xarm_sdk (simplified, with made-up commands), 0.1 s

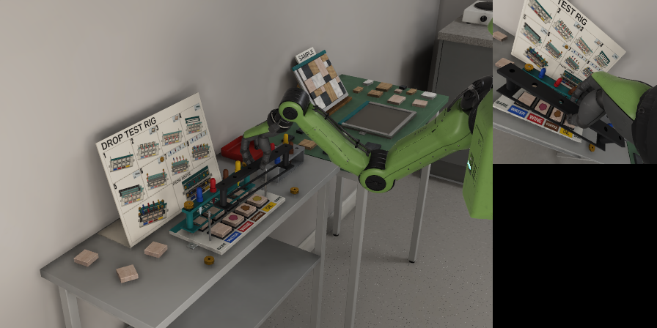R 610 -314 180, 0 0 -100, 86 -51 1, 23, tips 15 28 124, 23 66 125, 6 65 125, -10 43 56. Base. Camera 442 1161 972, 12 -87 -47, -99 -13 0
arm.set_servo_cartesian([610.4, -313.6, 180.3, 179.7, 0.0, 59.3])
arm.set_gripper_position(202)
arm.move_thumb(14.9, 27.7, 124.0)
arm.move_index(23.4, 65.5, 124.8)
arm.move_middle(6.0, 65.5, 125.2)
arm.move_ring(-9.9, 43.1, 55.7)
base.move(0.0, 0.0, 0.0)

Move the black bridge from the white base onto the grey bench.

arm.set_servo_cartesian([610.0, -313.5, 181.1, 179.7, -0.1, 59.4])
arm.set_gripper_position(70)
arm.move_thumb(15.4, 46.5, 118.1)
arm.move_index(22.4, 57.2, 122.4)
arm.move_middle(5.4, 55.6, 121.3)
arm.move_ring(-9.8, 42.7, 56.0)
base.move(2.9, 0.0, 1.0)
